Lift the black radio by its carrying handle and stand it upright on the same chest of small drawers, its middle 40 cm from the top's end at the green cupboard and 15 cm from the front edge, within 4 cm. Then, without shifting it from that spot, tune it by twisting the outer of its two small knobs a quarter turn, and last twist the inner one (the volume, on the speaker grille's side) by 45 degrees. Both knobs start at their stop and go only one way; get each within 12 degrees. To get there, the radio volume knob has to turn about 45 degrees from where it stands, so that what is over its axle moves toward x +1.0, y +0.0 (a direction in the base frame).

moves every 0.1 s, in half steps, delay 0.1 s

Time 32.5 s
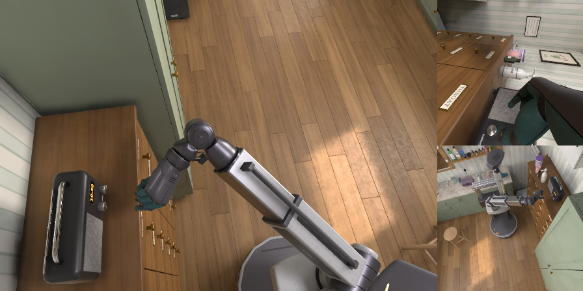C565 R453687306417555492502488401019t515521622i515574623m507536585r492530577l482532569e509673327

R512492504m500500502l500501502
hold
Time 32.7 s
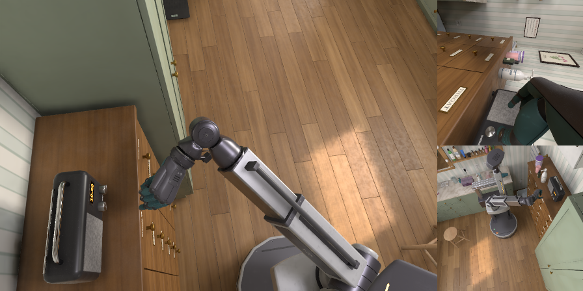C565 R454686306417555492502488401019t515521622i515574623m506536585r492531577l482532569e510673327

hold
hold
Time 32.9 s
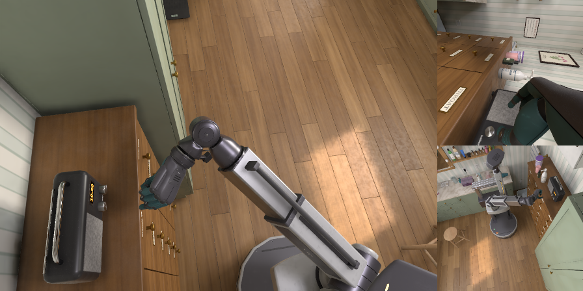C565 R454686306417555491502488401019t515521622i515574623m507536587r492531578l482532570e511673327

hold
hold
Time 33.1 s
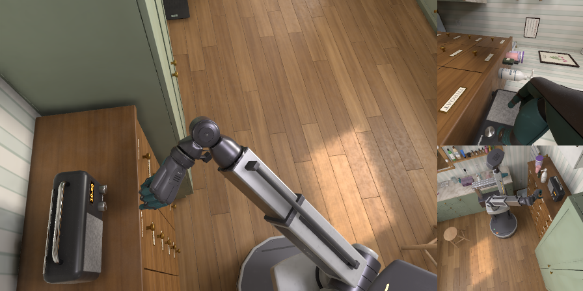C565 R454686306417555491502488401019t515521622i515574623m507536587r492531578l482532570e510673327

hold
hold
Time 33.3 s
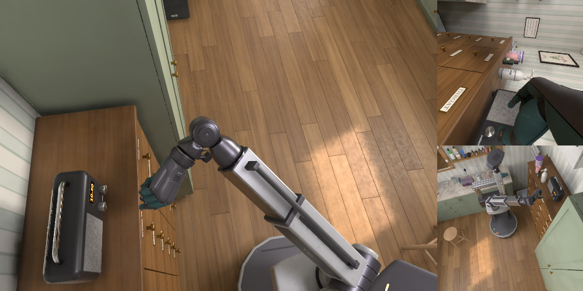C565 R454686306417555491502488401019t515521622i515574623m507536587r492531578l482532570e510673327

hold
hold
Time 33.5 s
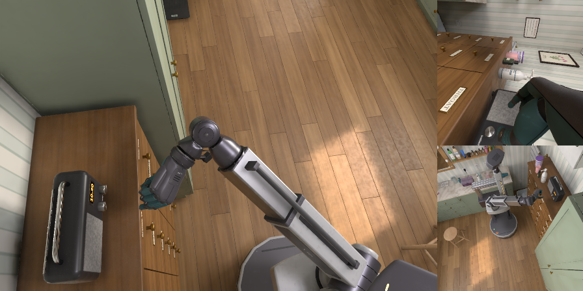C565 R454686306417555491502488401019t515521622i515574623m507536587r492531578l482532570e510673327

done
